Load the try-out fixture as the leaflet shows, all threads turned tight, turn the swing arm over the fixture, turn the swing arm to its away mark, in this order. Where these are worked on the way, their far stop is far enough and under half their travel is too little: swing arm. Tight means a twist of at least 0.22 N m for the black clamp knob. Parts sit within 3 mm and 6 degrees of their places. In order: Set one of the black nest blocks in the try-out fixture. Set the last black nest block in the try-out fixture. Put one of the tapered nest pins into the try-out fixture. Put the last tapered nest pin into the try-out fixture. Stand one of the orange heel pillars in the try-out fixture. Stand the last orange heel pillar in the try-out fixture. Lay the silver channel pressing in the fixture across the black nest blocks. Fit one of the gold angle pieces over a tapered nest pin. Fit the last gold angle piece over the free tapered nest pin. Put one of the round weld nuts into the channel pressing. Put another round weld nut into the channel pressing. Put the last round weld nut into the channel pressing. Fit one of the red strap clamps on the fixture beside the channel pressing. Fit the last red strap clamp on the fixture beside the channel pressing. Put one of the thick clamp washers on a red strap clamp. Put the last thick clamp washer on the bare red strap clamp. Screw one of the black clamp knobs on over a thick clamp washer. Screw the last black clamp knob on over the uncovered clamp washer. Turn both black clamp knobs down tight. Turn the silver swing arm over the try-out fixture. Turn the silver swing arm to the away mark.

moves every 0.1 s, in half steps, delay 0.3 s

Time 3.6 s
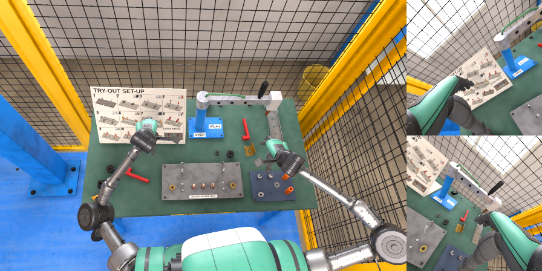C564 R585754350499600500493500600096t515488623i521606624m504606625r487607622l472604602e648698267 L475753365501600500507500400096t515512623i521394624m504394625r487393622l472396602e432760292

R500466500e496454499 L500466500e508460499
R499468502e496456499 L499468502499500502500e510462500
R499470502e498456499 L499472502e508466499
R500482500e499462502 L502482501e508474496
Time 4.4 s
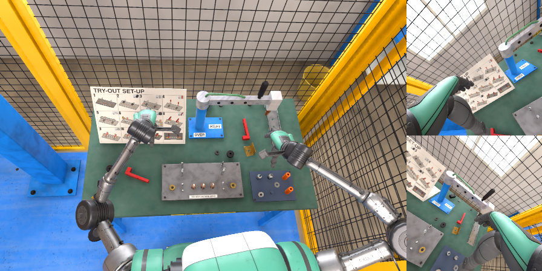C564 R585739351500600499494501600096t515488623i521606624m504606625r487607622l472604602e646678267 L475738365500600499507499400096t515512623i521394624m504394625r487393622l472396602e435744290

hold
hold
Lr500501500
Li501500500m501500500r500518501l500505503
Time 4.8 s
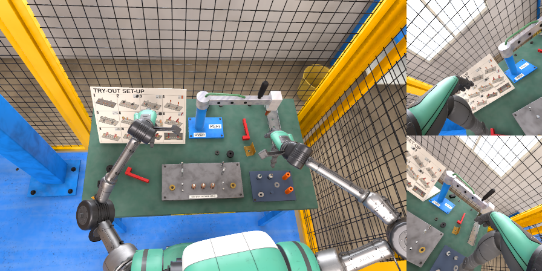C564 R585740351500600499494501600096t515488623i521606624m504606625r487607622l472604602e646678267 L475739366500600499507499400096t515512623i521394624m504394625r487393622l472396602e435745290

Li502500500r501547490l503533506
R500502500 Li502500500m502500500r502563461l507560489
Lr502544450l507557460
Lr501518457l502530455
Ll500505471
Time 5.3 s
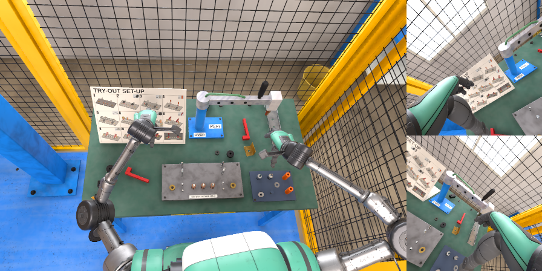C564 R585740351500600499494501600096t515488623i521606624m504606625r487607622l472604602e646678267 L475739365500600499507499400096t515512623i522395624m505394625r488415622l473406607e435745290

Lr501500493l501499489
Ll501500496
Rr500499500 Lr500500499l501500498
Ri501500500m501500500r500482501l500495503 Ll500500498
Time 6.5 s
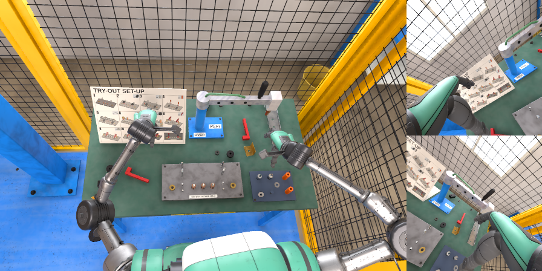C564 R585740351500600499494501600096t515488623i523606624m506606625r489540574l478538572e646678267 L475739365500600499507499400096t515512623i523394624m506394625r490460566l478461560e435745290

R512502502
R526504503501502498500e507504485
R540506504503504497500e510504478
R553508505504506498500e514508473
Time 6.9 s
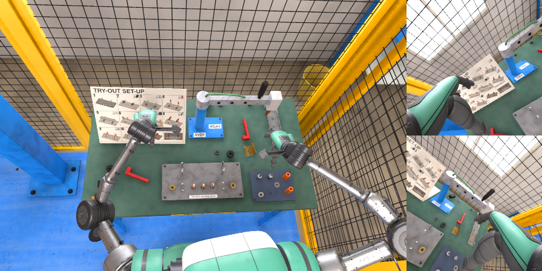C564 R586740351500600499494501600096t515488623i523606624m506606625r490540566l479539560e647678267 L475739365500600499507499400096t515512623i523394624m506394625r490460566l478461560e435745290

R564510503504506498500e518512468
R571516501503506497500e522518466
R574524498503506497500e523524465
R575530497e523528462
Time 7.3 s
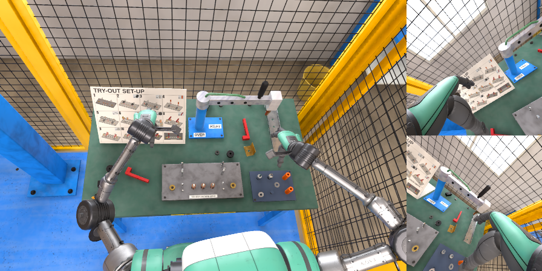C564 R593741352501600501496499600096t515488623i523606624m506606625r490540566l479539559e649680263 L475739365500600499507499400096t515512623i523394624m506394625r490460566l478461560e436745290

R573536493501502498500e523534465
R566544489e524540468
R555552486500500500500e521542471
R544560484497496500500e520546475
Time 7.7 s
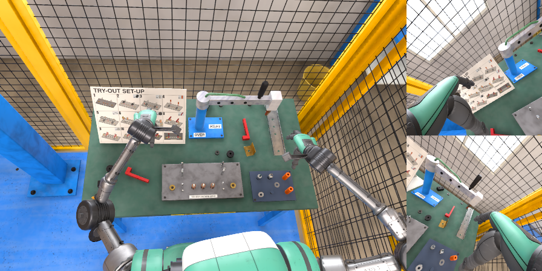C564 R609745352501600503500497600096t515488623i523606624m506606625r490540566l479539559e654685256 L475739365500600499507499400096t515512623i523394624m506394625r490460566l478461560e435745290

R530562486497494500500e518550484
R517566488497490500500e517552488
R503566490497486500500e514552496
R492566491499486502500e511548499
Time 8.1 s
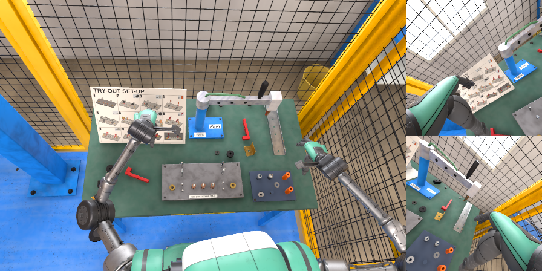C564 R622758349500600502498498600096t515488623i523606624m506606625r490540566l479539559e661698248 L475739365500600499507499400096t515512623i523394624m506394625r490460566l478461560e435745290

R482562490499484502500e509546502
R476556491498482499500e505540509
R472550493498484499500e504534511
R471542494500484500500e502528510
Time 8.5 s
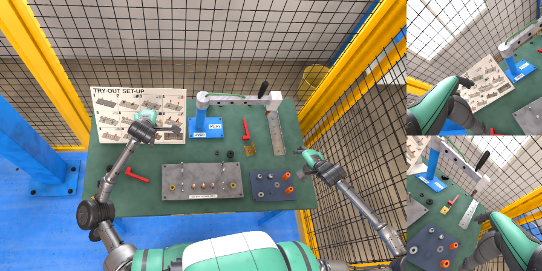C564 R621771347499600501487499599096t515488623i523606624m506606625r490540566l479539559e663709248 L475739365500600499507499400096t515512623i523394624m506394625r490460566l478461560e435745290

R474538494500486500500e501526511
R478530495498488499500
R481522498498490499500
R488516498500494500500
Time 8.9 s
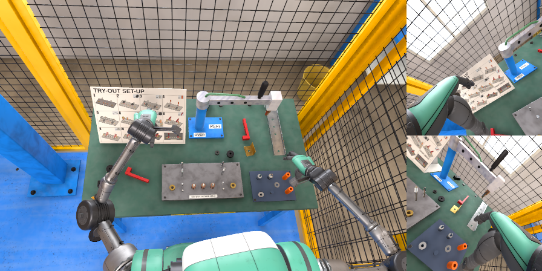C564 R615781346499600500475500597096t515488623i523606624m506606625r490540566l479539559e664716250 L475739365500600499507499400096t515512623i523394624m506394625r490460566l478461560e435745290

hold
hold
hold
hold
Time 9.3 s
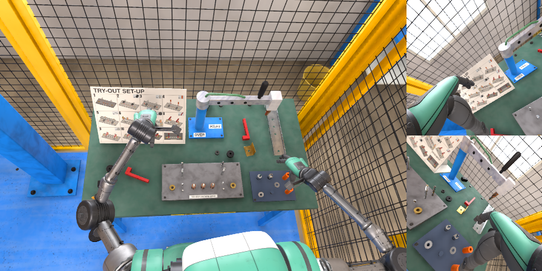C564 R612785345500600500469500595096t515488623i523606624m506606625r490540566l479539559e664717252 L475739365500600499507499400096t515512623i523394624m506394625r490460566l478461560e435745290

hold
R498504499
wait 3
L467542486503476497500t500495501i500508501m500505500
L436582474505450494500t500490501i500514501m500511500
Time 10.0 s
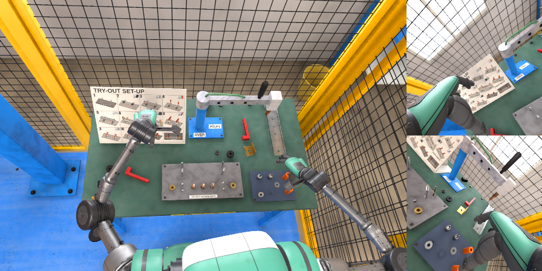C564 R612785345500600500469500595096t515488623i523606624m506606625r490540566l479539559e664717252 L475739365500600499507499400096t515512623i523394624m506394625r490460566l478461560e435745290

L424596467505440494500t500489501i501514501m500512500
L425594465505440497500t500489500i501504500m500511500
L427594463507440498500t500495500i500503500m500505500
L428594465507440498500i500501500m500501500
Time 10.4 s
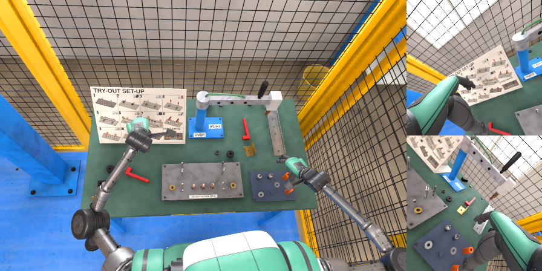C564 R612785345499600500469500595096t515488623i523606624m506606625r490540566l479539559e664717252 L464752361503600503536502407083t515503624i523408626m506404625r490460566l478461560e429752279

L429594463506442499500t500493501i500506500m500503500r500500499l501500499
L429594463506442499500t500498500i500501500m500502500r501500500l501500500
L429596463506442499500t500494500i500501500m500503500l500500499
L429596463507442501500t500502500i500498500m501500500r500500501l500500501
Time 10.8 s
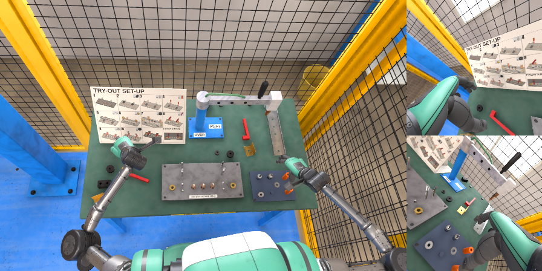C564 R612785345499600500469500595096t515488623i523606624m506606625r490540566l479539559e664717252 L450770354502600509569505428074t515498624i524410626m506408625r490460566l478461560e425757267

L429596463507444503500m500499500e501518464
L433598466507444503500m500499500e506520474
L434598467506442505500e515526484
L439594471505446507500l500500499
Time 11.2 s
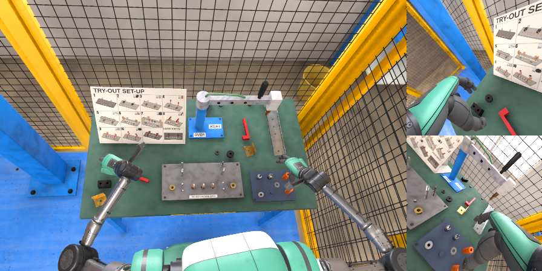C564 R612785345499600500469500595096t515488623i523606624m506606625r490540566l479539559e664717252 L435790346498599514593507464068t515494625i524411626m507411625r490460566l479461560e423762256

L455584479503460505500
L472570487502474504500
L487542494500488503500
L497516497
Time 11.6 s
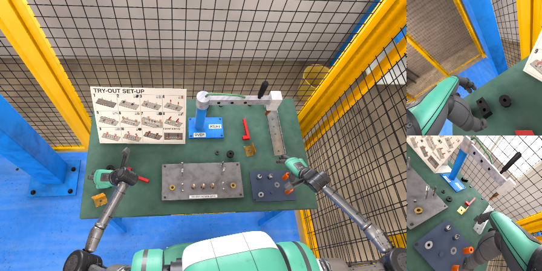C564 R612785345500600500469500595096t515488623i523606624m506606625r490540566l479539559e664718252 L421810339488598516599512504071t515496625i524411626m506410625r490460566l479461560e426768251

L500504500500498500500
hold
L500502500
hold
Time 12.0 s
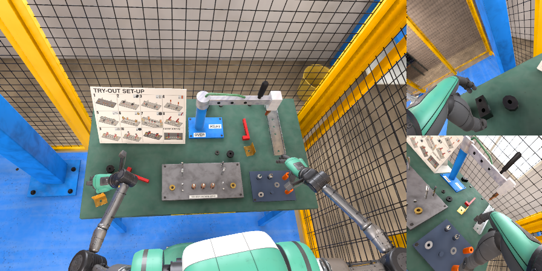C564 R612785345500600500469500595096t515488623i523606624m506606625r490540566l479539559e664718252 L418817338485598515598513512071t515496625i524411626m506410625r490460566l478461559e429771251

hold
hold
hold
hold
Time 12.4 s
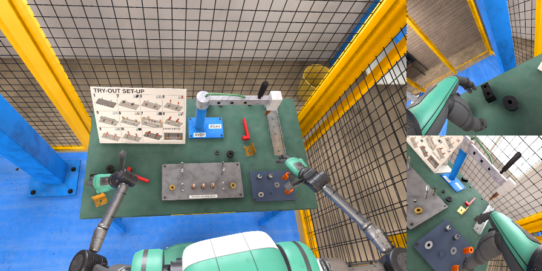C564 R612785345500600500469500595096t515488623i523606624m506606625r490540566l479539559e664718252 L418817338485598515598513513071t515496625i524411626m506410625r490460566l478461559e429771251

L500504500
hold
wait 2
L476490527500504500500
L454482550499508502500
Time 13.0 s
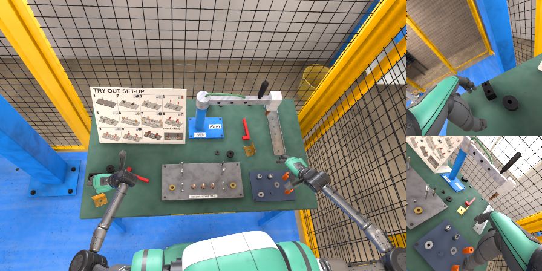C564 R612785345500600500469500595096t515488623i523606624m506606625r490540566l479539559e664718252 L418817338485598515598513513071t515496625i524411626m506410625r490460566l478461559e429771251

L459494544500508500500
L475514524500508500500
L490516510
L496508502
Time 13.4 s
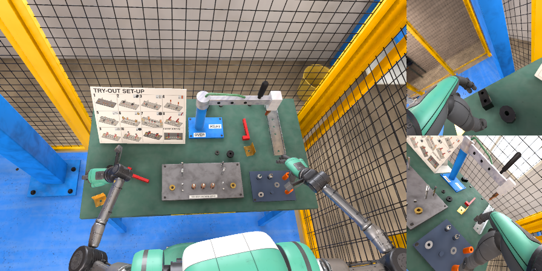C564 R612785345500600500469500595096t515488623i523606624m506606625r490540566l479539559e664718252 L412815344485598515599514509071t515496625i524411626m506410625r490460566l478461559e429770255

hold
hold
hold
L487494500
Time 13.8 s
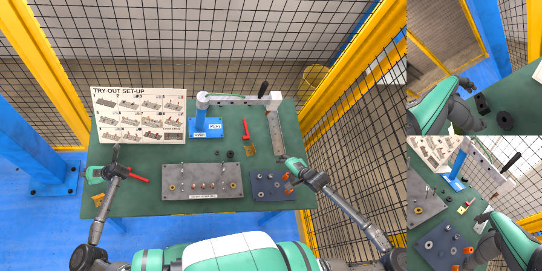C564 R612785345500600500469500595096t515488623i523606624m506606625r490540566l479539559e664718252 L409817346486598516599514507071t515496625i524411626m506410625r490460566l478461559e429770256

L476488498
L478498498
L487512500502500501500
L496512502
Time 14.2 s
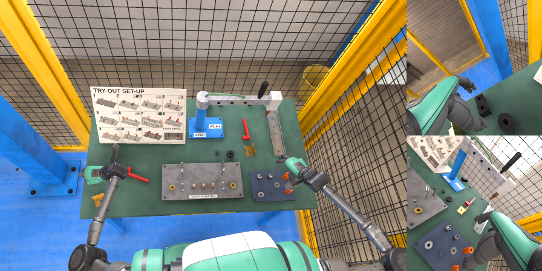C564 R612785345500600500469500595096t515488623i523606624m506606625r490540566l479539559e664718252 L408816346485598516599514507071t515496625i524411626m506410625r490460566l478461559e429769256

L499508502
hold
hold
hold
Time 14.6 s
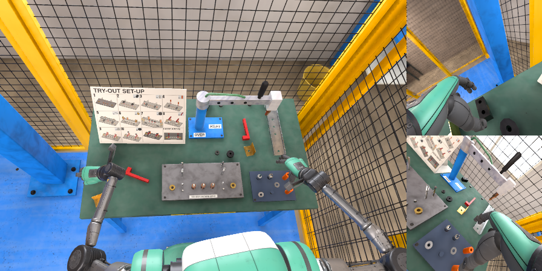C564 R612785345500600500469500595096t515488623i523606624m506606625r490540566l479539559e664718252 L405817346485598516599514507071t515496625i524411626m506410625r490460566l478461559e428769255

L502526501e499498502
L500548503
L500546503
L502534501501502498500
L500518500
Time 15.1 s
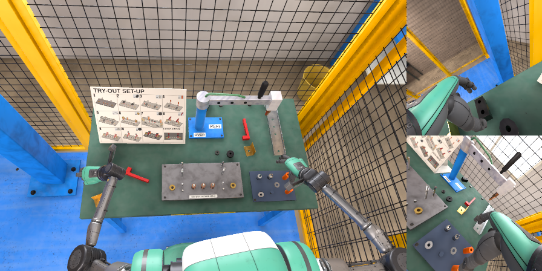C564 R612785345500600500469500595096t515488623i523606624m506606625r490540566l479539559e664718252 L405819346485598516599514506071t515496625i524411626m506410625r490460566l478461559e429769256

hold
hold
L500502500t500499500i500502500m500503500
Lt500494500i500507500m500508500
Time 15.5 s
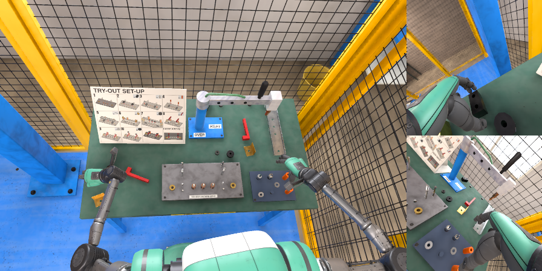C564 R612785345500600500469500595096t515488623i523606624m506606625r490540566l479539559e664718252 L405827347486598517599513506071t515496625i524411626m506410625r490460566l478461559e430770256

Lt500490500i500511500m500512500
Lt500490500i500511500m500512500
Lt500491500i500499500m500499500
Lt500497499i500501499m500502499r500500499
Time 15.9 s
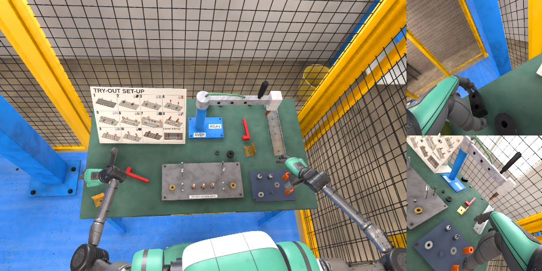C564 R612785345500600500469500595096t515488623i523606624m506606625r490540566l479539559e664718252 L405826347486598517599513506063t515493625i524415626m506415625r490460566l478461559e430770256

Lt501484498i499508499m500508498r500500497l501499498
Lt502474495i498516498m500516496
Lt502470494i498517498m499517496r500500497l501499497
Lt502467492i499519497m499519495r500500497
Lr500500497l500500498
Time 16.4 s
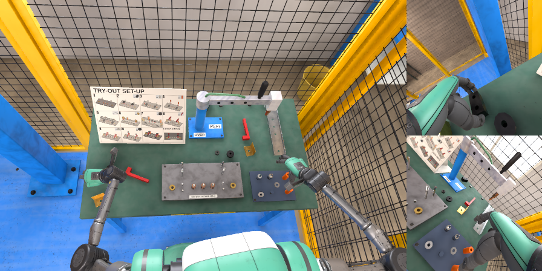C564 R612785345500600500469500595096t515488623i523606624m506606625r490540566l479539559e664718252 L405827347486598517599513506052t515487624i524420625m506420625r490460565l479461558e430770256

Lr500500497l500500498
Lr500500497l500500498
L503498500
L513480497500504500500i498517497r500499497l500499498
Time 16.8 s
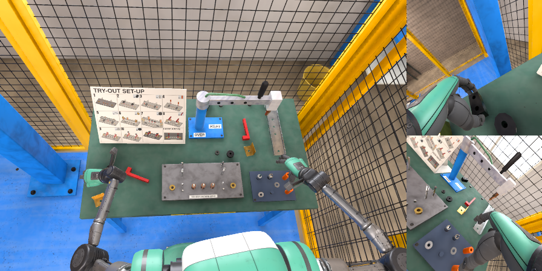C564 R612785345500600500469500595096t515488623i523606624m506606625r490540566l479539559e664718252 L405827347486598517599513506051t515487625i524421625m506422625r490460561l479460555e430770256

L527458496500512500500
L563448492502528501500t502469493i499515498m500516496l500499498
L598452487502544501500t502470493m500515496r500499499
L618462485500554500500t502471494l500499499e475480464
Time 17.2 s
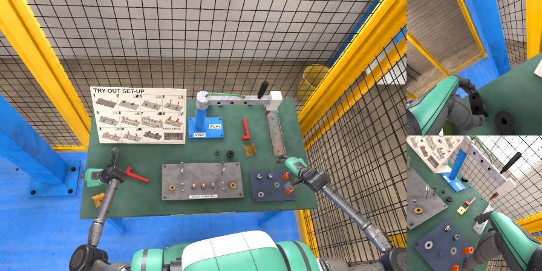C564 R612785345500600500469500595096t515488623i523606624m506606625r490540566l479539559e664718252 L407824347486598517599513504051t515487625i524421625m506422625r490459558l479459553e430770255

L624474487500558500500t502472494i499514498m499514497r499499499e480482474
L628488488499558502500r499499499e488488483
L628496488500558503500t502473495i498513498e495494491
L628498485500560503500r500499499e496498492
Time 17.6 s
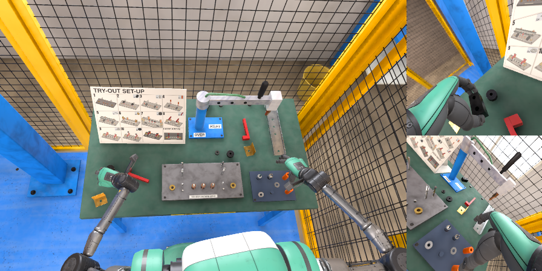C564 R612785345500600500469500595096t515488623i523606624m506606625r490540566l479539559e664717252 L432813344494597522593514465051t515487625i524422626m506422625r490458557l478458551e424766247

L629498478502560501500e497498495
L626494471500558500500e497498497
L625490470500558500500
L625490470501558498500t502471494m500514496
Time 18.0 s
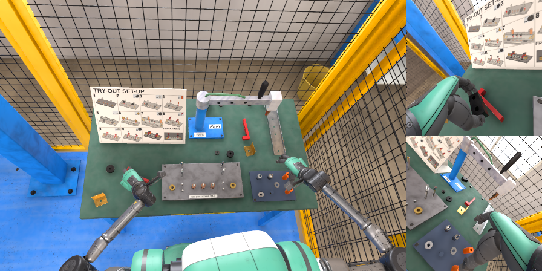C564 R612786345500600500469500595096t515488623i523606624m506606625r490540566l479539559e664717252 L457813342500597523572516433051t515487625i523422626m506422626r490458556l478458551e424766245

L624490475500558497500
L620496489498556496500t503470494i499514498e517512530
L610506504498550496500e526518541
L574520514497534497500e526518534
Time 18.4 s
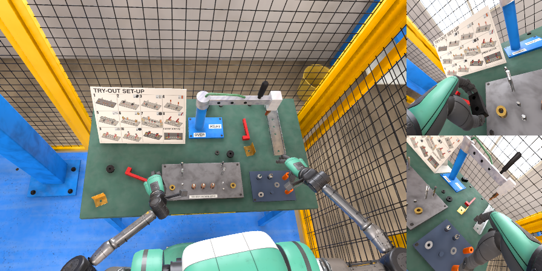C564 R612785345500600500469500595096t515488623i523606624m506606625r490540566l479539559e664718252 L485811335510597521537516409051t515487625i523422626m506422625r490457556l478458551e424767245

L539528516497518497500e521514522
L516520513e511506512
L506510505500502500500
Lt501469493m500515496
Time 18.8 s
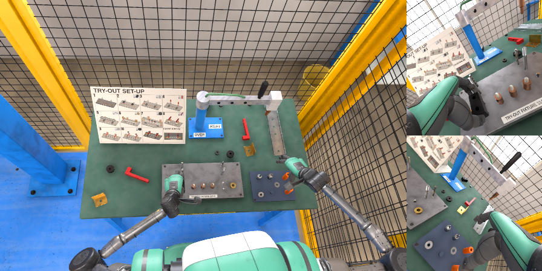C564 R612785345500600500469500595096t515488623i523606624m506606625r490540566l479539559e664718252 L505814337517597514507513401051t515487625i523422626m506422625r490457556l478458551e430772252

hold
hold
L499504502
L497508503t502470494
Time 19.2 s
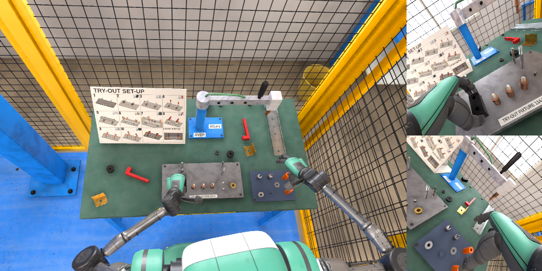C564 R612785345500600500469500595096t515488623i523606624m506606625r490540566l479539559e664718252 L506815337517597514506513401051t515487625i523422626m506422625r490457556l478458551e431773253

L496510505498502499500
L497508503
L497508503t502471494m500514496
L499510502
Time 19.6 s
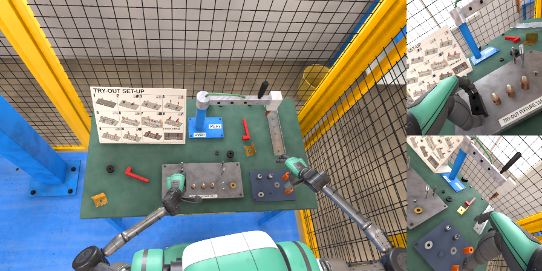C564 R612785345500600500469500595096t515488623i523606624m506606625r490540566l479539559e664718252 L505817338518597513506513401051t514487625i523422626m506422625r490457556l478458551e431773253

L498510499
L498514499
hold
L498514499
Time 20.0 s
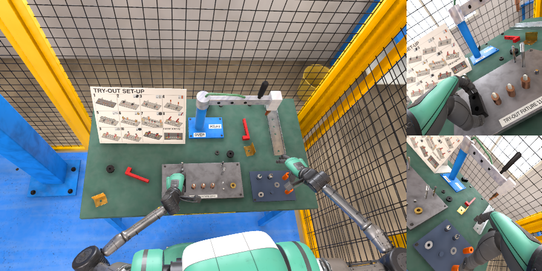C564 R612785345500600500469500595096t515488623i523606624m506606625r490540566l479539559e664718252 L505818338518597514505513401051t515487625i523422626m506422625r490457556l478458551e431773253

Lt503469493i499515497m499515496
Lt503468493
Lm499516496
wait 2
L498506499
L498500499
L500498500
L500496500
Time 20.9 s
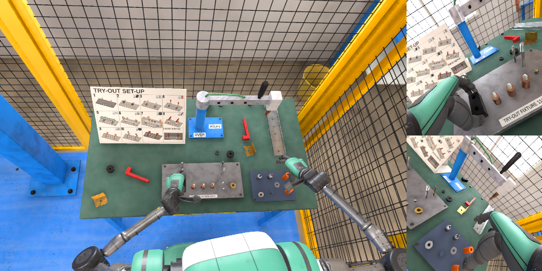C564 R612785345500600500469500595096t515488623i523606624m506606625r490540566l479539559e664718252 L505818338518597514505513401051t515487624i524422625m506422625r490457556l478458551e431773253

hold
hold
hold
hold
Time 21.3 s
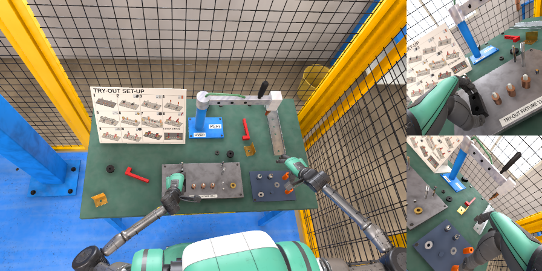C564 R612785345500600500469500595096t515488623i523606624m506606625r490540566l479539559e664718252 L505817338518598513505512401051t515487625i523422625m506422625r490457556l478458551e431773253

L501502498
L501504496499498502500t502469493m500515496
L500506497
L500508500
L500508500
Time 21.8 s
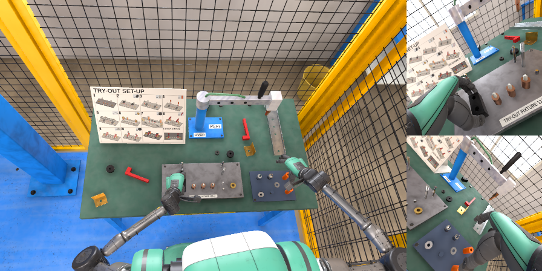C564 R612785345500600500469500595096t515488623i523606624m506606625r490540566l479539559e664718252 L505818338517598513506512401051t515487625i523422625m506422625r490457556l478458551e432773253

hold
hold
hold
L500504500
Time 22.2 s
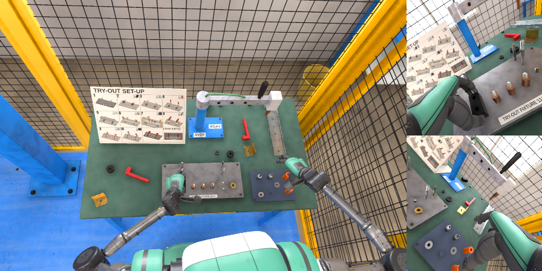C564 R612785345500600500469500595096t515488623i523606624m506606625r490540566l479539559e664718252 L505819338517598513506512401051t515488625i523422625m506422625r490457556l478458551e432773253

L500510500
L500512500
L500514500t501477496i499510499m500511497
Lt500492499i500503499m500504499
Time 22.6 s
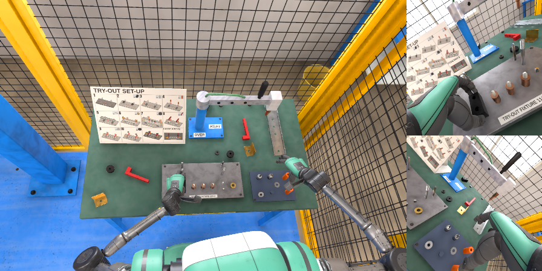C564 R612785345500600500469500595096t515488623i523606624m506606625r490540566l479539559e664718252 L505820338517598513506512401051t515488625i523422625m506422625r490457556l478458551e432773253

Lt500501500i500499500m500499500
Lt500501500i500499500m500499500
Lt500501500i500498500m500498500
Lt500501500i500498500m500498500
Lt500504500i500495500m500494500r500501501l500501501
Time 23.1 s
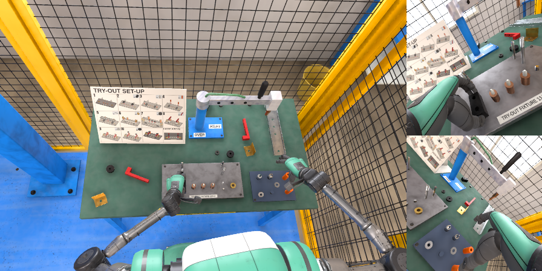C564 R612785345500600500469500595096t515488623i523606624m506606625r490540566l479539559e664718252 L505821338517598513506512401055t515490624i524420625m506421625r490457556l478458551e432774252

Lt500505500i500495500m500494500r500503503l500500503
Lt500502500r500502506l500501504
Ll501503504
Lm500498500r500500503l501502505
Lt500499500r500500502
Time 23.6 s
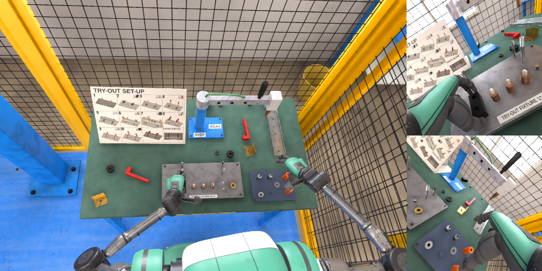C564 R612785345500600500469500595096t515488623i523606624m506606625r490540566l479539559e664718252 L505821338517598513506512401064t515494624i524415625m506416625r490459558l478458553e432774252

Lt500499500m500498500r500500502
Lr500500502l500500502
Lr500500502
L500498500t500501500i500497500m501496500r500500502
L498474499m501495500r500500502
